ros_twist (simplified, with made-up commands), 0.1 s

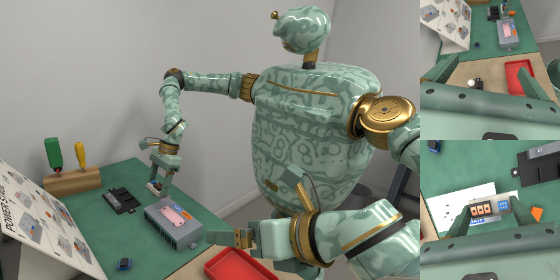R 484 -189 120, 34 6 -94, 19 -98 0, 70. L 483 235 265, 20 -82 -54, -94 -1 -33, 110. Base. Camera 708 483 572, -49 -78 -38, -85 52 4

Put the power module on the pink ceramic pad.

right_twist: {linear: {x: -0.046, y: 0.198, z: -0.047}, angular: {x: 0.00, y: 0.00, z: 0.00}}
right_gripper: {position: 0.064}
left_twist: {linear: {x: 0.000, y: 0.000, z: 0.000}, angular: {x: 0.00, y: 0.00, z: 0.00}}
left_gripper: {position: 0.110}
cmd_vel: {linear: {x: 0.000, y: 0.000}, angular: {z: 0.00}}
